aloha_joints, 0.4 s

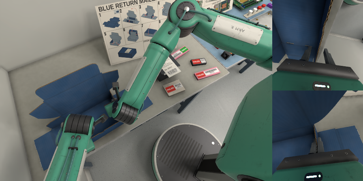R joints 96 -9 -116 88 -115 85 129, 579 111 39, 56 -26 -78, -43 -90 0, 2. L joints 100 55 -115 111 77 -81 -54, 552 340 53, 9 24 -97, -93 37 1, 45. Torso joints 575. Base. Camera 345 280 690, 25 -38 -89, -82 -58 2
[1.741, 0.960, -2.003, 1.940, 1.343, -1.413, -0.942, 0.41, 1.679, -0.161, -2.029, 1.533, -2.012, 1.484, 2.244, 0.02, 0.575, 0.000, 0.000, 0.000]

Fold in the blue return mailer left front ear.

[1.799, 1.014, -1.945, 1.934, 1.424, -1.484, -0.908, 0.41, 1.676, -0.175, -2.044, 1.528, -2.028, 1.494, 2.261, 0.00, 0.575, 0.000, 0.000, 0.000]
